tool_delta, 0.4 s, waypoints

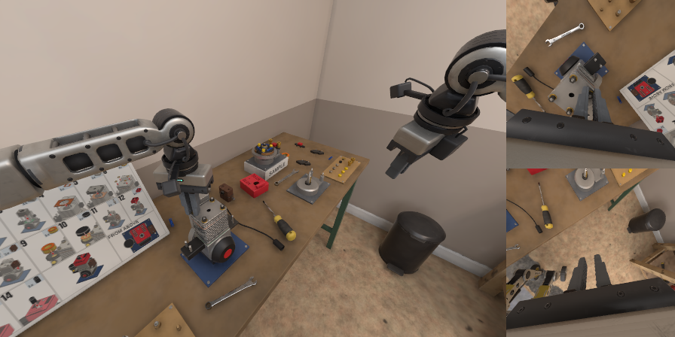R 300 223 332, 6 95 29, 87 -20 46, 15. L -148 343 337, 0 100 -1, -99 0 13, 9. Base. Camera 540, 0 55 83, 100 0 0

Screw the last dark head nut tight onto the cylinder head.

R500500501 L499498500501500471515 B500500500
